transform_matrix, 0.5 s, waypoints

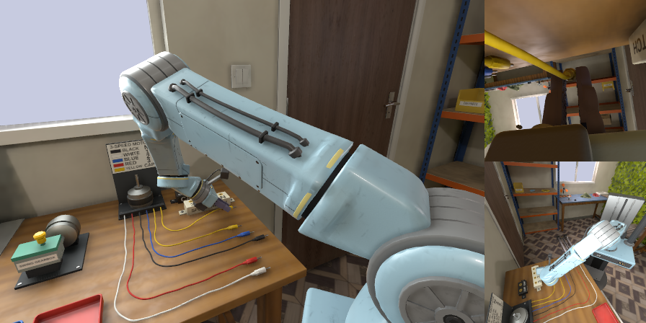R 458 -372 38, -57 -47 -68, 63 -77 0, 10. Base. Camera 166 226 431, 34 -87 -35, -93 -36 -3
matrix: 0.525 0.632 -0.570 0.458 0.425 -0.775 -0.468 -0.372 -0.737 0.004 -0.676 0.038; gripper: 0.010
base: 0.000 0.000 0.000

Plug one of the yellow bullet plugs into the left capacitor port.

matrix: 0.827 0.522 -0.210 0.497 0.484 -0.850 -0.210 -0.389 -0.288 0.072 -0.955 0.108; gripper: 0.006
